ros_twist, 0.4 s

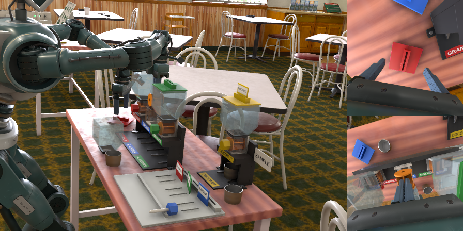R 505 -83 228, 0 0 -100, 0 -100 0, 2. L 460 221 70, 0 0 -100, -62 -79 0, 102. Base. Camera -74 -1553 667, 39 87 -31, 92 -38 8

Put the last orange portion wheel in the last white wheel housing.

right_twist: {linear: {x: 0.002, y: 0.002, z: -0.058}, angular: {x: 0.02, y: -0.02, z: 0.00}}
right_gripper: {position: 0.000}
left_twist: {linear: {x: 0.002, y: 0.001, z: -0.045}, angular: {x: 0.00, y: 0.00, z: -0.02}}
left_gripper: {position: 0.044}
cmd_vel: {linear: {x: 0.000, y: 0.000}, angular: {z: 0.000}}
